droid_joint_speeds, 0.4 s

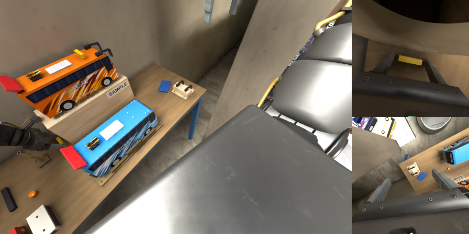R joints -13 145 18 95 -79 53 117, 425 -469 474, 0 0 -100, 0 100 0, 110. L joints 87 25 -126 54 -39 31 -122, 675 266 23, 9 -35 -93, -97 -25 0, 82. Torso joints 725. Base. Camera 107 -44 629, 45 -34 -83, -61 -79 0

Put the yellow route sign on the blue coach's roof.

[0.00, 0.00, 0.00, 0.00, 0.00, 0.00, 0.00, 0.00, 0.00, 0.00, 0.00, 0.00, 0.00, 0.00, 0.00, 0.58, 0.000, 0.000, 0.000, 0.000]
